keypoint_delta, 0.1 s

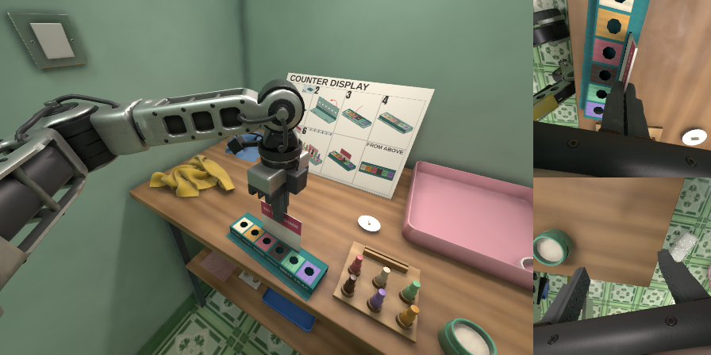R 406 274 76, -1 100 0, 98 1 -18, 76. L 26 301 295, 4 100 -3, 66 0 75, 1. Base. Camera 400, 0 59 81, 100 0 0

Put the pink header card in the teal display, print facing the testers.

R500500500500500500500500500 L503502496492500502498500509 B500500500
